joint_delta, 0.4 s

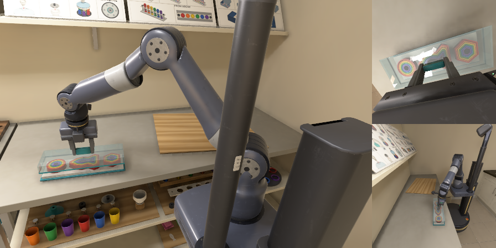R joints -53 48 68 -11 59 64, 429 429 82, 20 -2 -98, -10 -100 0, 49. Torso joints 514. Base. Camera -360 388 558, 82 -37 -44, -38 -92 7

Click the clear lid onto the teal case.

R500508504498488503492 B500500500
